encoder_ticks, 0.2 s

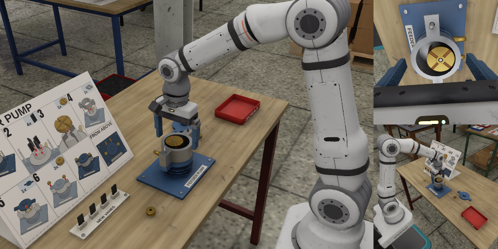R joints 8 13 112 0 55 -93, 507 -64 121, 0 0 -100, 100 -9 0, 110. Torso joints 414. Camera 113 694 725, 36 -76 -55, -90 -44 0
2140,2197,3319,2044,2679,993,110,414

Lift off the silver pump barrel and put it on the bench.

2142,2211,3335,2048,2649,991,110,414
